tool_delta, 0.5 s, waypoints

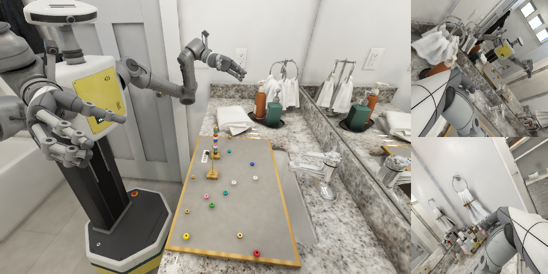R -177 166 283, 92 37 -7, -4 -10 -99, 104, tips 9 -10 133, 25 112 135, 7 113 135, -11 113 131. L 106 218 839, 26 19 -95, -88 -35 -32, 104, tips 9 10 133, 25 -112 135, 7 -113 135, -11 -113 131. Base. Camera 512, -1 55 83, 100 2 0

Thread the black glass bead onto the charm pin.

R500501506500499500500 L499494504500500499500
